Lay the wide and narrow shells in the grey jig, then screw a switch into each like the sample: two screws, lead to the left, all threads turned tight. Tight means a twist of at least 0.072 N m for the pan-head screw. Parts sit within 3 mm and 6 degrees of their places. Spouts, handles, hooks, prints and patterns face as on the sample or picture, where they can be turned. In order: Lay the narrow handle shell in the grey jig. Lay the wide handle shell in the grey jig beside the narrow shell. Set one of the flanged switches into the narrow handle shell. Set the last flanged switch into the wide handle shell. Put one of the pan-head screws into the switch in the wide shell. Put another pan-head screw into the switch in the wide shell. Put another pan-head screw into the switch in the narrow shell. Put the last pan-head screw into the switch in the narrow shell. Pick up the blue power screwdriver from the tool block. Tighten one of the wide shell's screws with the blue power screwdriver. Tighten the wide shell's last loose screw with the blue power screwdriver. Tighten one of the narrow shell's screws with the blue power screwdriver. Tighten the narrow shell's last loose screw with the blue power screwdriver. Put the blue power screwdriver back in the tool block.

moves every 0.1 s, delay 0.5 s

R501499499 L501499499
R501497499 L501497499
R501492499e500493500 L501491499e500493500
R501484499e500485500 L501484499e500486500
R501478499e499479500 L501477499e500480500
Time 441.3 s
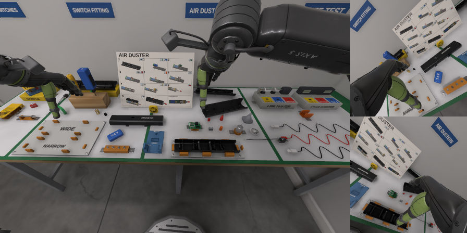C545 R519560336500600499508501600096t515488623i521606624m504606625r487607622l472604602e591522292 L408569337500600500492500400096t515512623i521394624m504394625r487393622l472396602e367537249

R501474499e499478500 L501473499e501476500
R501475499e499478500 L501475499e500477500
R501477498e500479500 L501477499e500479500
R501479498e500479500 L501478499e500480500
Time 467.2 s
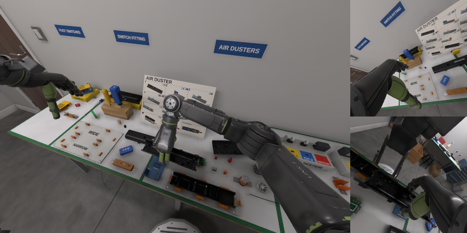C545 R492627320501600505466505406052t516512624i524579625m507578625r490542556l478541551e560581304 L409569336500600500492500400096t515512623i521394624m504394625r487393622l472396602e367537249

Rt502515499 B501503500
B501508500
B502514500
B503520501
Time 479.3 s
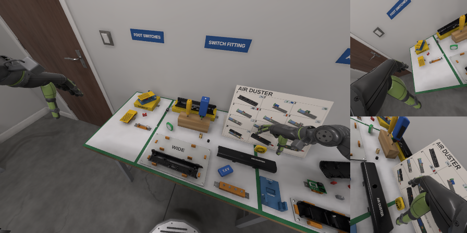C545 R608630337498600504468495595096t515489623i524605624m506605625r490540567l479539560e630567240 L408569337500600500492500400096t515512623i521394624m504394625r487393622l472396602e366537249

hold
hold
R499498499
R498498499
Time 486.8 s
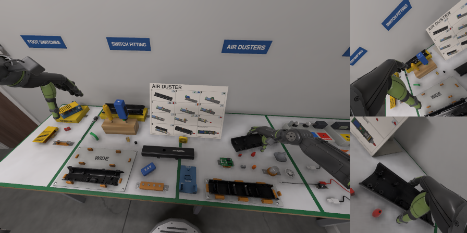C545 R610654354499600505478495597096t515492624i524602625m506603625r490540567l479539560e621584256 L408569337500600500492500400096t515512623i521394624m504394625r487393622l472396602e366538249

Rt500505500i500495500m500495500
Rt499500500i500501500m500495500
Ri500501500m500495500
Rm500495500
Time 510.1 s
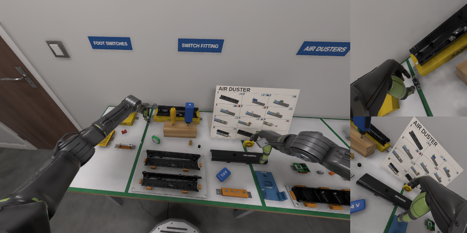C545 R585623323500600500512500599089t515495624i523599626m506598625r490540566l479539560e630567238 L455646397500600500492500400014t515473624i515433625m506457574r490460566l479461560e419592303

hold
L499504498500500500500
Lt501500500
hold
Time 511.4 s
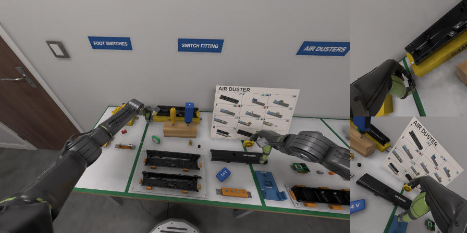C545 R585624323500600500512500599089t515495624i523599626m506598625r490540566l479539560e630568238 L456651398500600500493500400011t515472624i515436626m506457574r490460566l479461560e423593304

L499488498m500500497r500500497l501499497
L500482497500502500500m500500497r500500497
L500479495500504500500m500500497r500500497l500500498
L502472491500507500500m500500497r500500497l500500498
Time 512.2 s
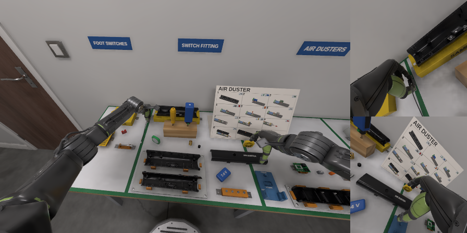C545 R585624323500600500512500599089t515495624i523599626m506598625r490540566l479539560e630567238 L456647397500600500492500400008t515470624i516438625m507456570r490460561l479460556e420592304

L507456474499516500500m500499498r499499499
L509467468499518499500e480489493
L511481461499519499500
L512492456499519500500m500500499r500498499
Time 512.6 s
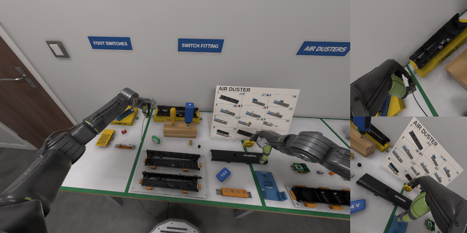C545 R585624323500600500512500599089t515495624i523599626m506598625r490540566l479539560e630567238 L457630392500600501475501403008t515470624i516438625m507456566r491459558l479459553e413589303

L513499453499519500500
L513502452499519499500
L513503452499519499500
L514503452499519499500
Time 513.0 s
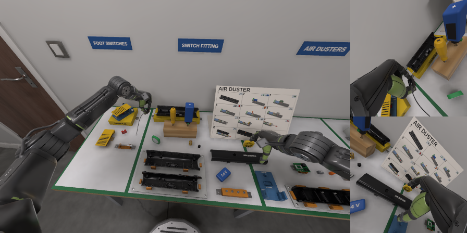C545 R585624323500600500512500599089t515495624i523599626m506598625r490540566l479539560e630567238 L461614379500600501451501413009t515470624i515438625m507455563r490458556l478459551e404583301

L514502453499518499500
L514502453499518500500
L514502452500519500500
L513503453500519499500
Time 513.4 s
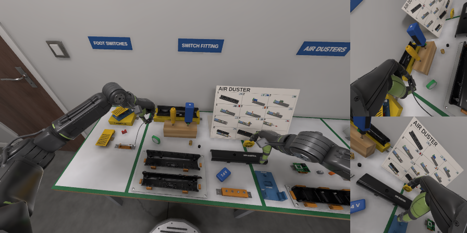C545 R585624323500600500512500599089t515495624i523599626m506598625r490540566l479539560e630567238 L467614360500600501429500430009t515470624i515438625m507455562r490457556l478459551e396584294

L513503453499519499500
L513502453499518500500
L513502453499518500500
L513503453499519500500e500502499
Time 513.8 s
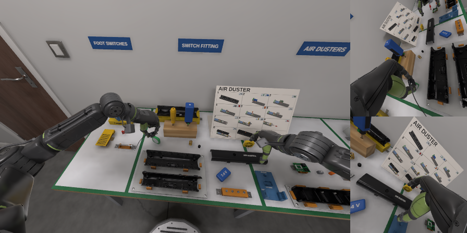C545 R585624323500600500512500599089t515495624i523599626m506598625r490540566l479539560e630567238 L473615339499600501412500453009t515470624i515438625m507455562r490457556l478459551e391586289

L514505453499518500500
L516514459500515500500
L517525468500512499500
L516532480499508499500
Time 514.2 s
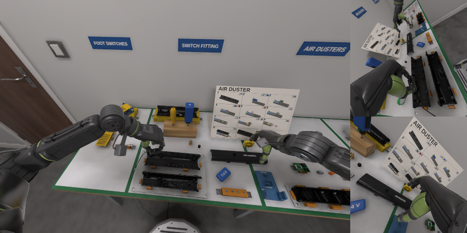C545 R585624323500600500512500599089t515495624i523599626m506598625r490540566l479539560e630567238 L478616321500600501403500476009t515470624i515438625m507455562r490457556l478459551e389587285

L514537490
L511535496500501500500t502487496
L508529498
L504523499
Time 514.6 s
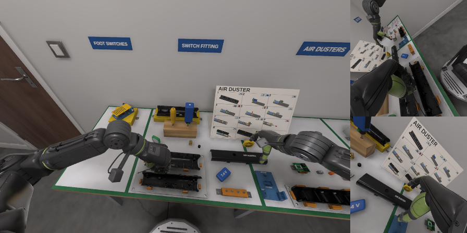C545 R585624323500600500512500599089t515495624i523599626m506598625r490540566l479539560e630568238 L485622300500600501400500504009t515470624i515438625m507455562r490457556l478459551e390590285

L501518499
L500509499
hold
hold
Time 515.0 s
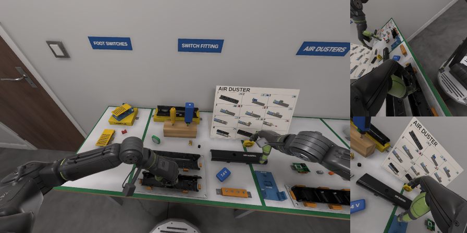C545 R585624323500600500512500599089t515495624i523599626m506598625r490540566l479539560e630568238 L491637297500600500400500510008t515470624i515438625m507455562r490457556l478459551e395598283

hold
L501501503503499504500
L502503505505498508500
L502504504504498506500
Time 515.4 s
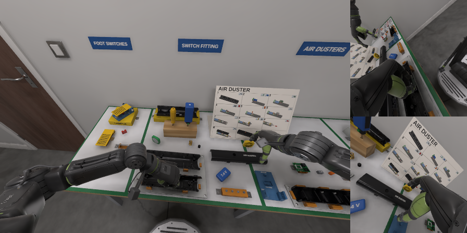C545 R585624323500600500512500599089t515495624i523599626m506598625r490540566l479539560e630568238 L492644297500600500400500510008t515470624i515438625m507455562r490457556l478459551e396602281

L501504502502499503500
hold
L499500499
hold
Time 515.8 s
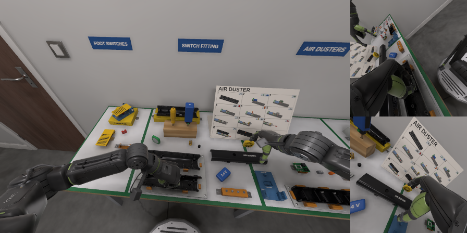C545 R585624323500600500512500599089t515495624i523599626m506598625r490540566l479539560e630568238 L493644298496600503400496508008t515470624i515438625m507455562r490457556l478459551e398602282

hold
L499501499499500500500
L499503499498500500500
L499503499
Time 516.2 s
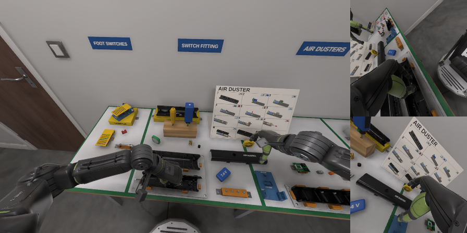C545 R585624323500600500512500599089t515495624i523599626m506598625r490540566l479539560e630568238 L493646299491599505401491507008t515470624i515438625m507455562r490457556l478459551e400603284

L499502499
L499501499
hold
L499500499
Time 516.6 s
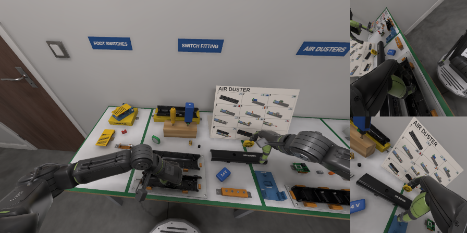C545 R585624323500600500512500599089t515495624i523599626m506598625r490540566l479539560e630568238 L493646299491600504401491507008t515470624i515438625m507455562r490457556l478459551e401603284

L499500498
hold
L499500499t500488497
L500500500
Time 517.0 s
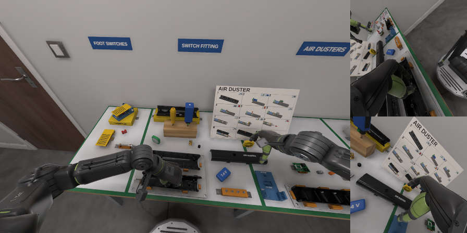C545 R585624323500600500512500599089t515495624i523599626m506598625r490540566l479539560e630568238 L493648299491600503401491507008t515470624i515438625m507455562r490457556l478459551e401604283

L500500500
L500501500500499499500
L500501500500498498500
L498501499500499496500
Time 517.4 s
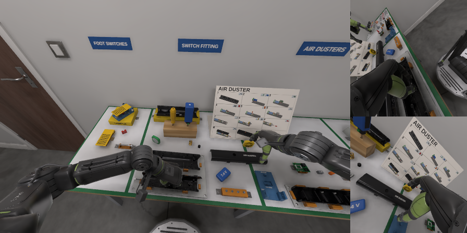C545 R585624323500600500512500599089t515495624i523599626m506598625r490540566l479539560e630568238 L493648298491600503401491507008t516470624i515438625m507455562r490457556l478459551e401604283

L497501499500502495500
L497501499499504495500
L497501500499504496500
L497501500500501498500
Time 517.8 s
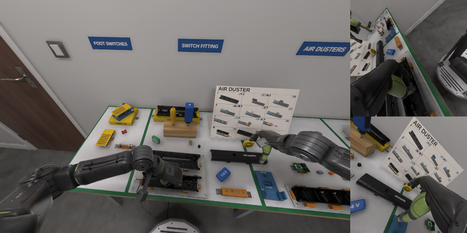C545 R585624323500600500512500599089t515495624i523599626m506598625r490540566l479539560e630568238 L493648299492600503401491507009t515471624i515439625m507455562r490457556l478459551e401604283

L497501499
L498501499500498500500
hold
L499501499500498500500
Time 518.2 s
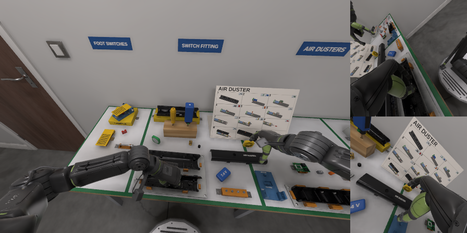C545 R585624323500600500512500599089t515495624i523599626m506598625r490540566l479539560e630568238 L493648299499600502400499509009t515471624i515439625m507455562r490457556l478459551e398603281

hold
hold
Lt501491497i502509497
L499500499t500497499i500503499
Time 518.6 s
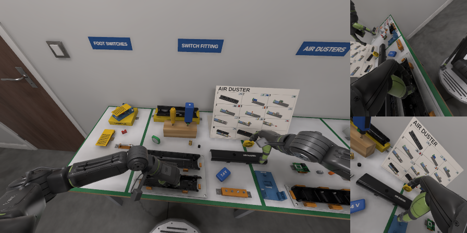C545 R585624323500600500512500599089t515495624i523599626m506598625r490540566l479539560e630568238 L492648299500600502400499508008t515470624i515438625m507455562r490457556l478459551e397603280

L499499499t500501500i500499500
Lt500503500i500497500
L499498500t500505500i500495500
L499497500t500506500i500494500m500501505r500502504l500501502
L498496499t500503500m500501506l500502505
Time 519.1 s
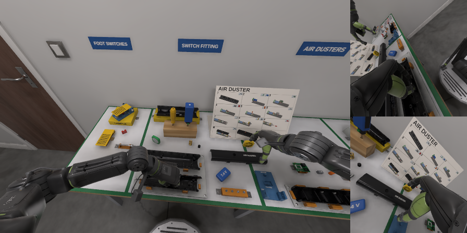C545 R585624323500600500512500599089t515495624i523599626m506598625r490540566l479539560e630568238 L493648299499600503400499507008t515470624i516438625m507455562r490457556l478459551e397603280

L498496499i500498500m500500506r500502507l500501504
Lm499500506r500500504
Lm499500505r500500503l501500502
Lm500500502r500500502
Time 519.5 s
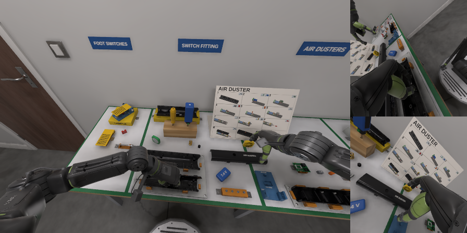C545 R585624323500600500512500599089t515495624i523599626m506598625r490540566l479539560e630568238 L492648299499600502400499507013t515473624i515434625m507455562r490457556l478459551e397603280

Lm500500502r500500502l500500502
L499498499r500500502l500500502
L499494499
L499490499r500501501
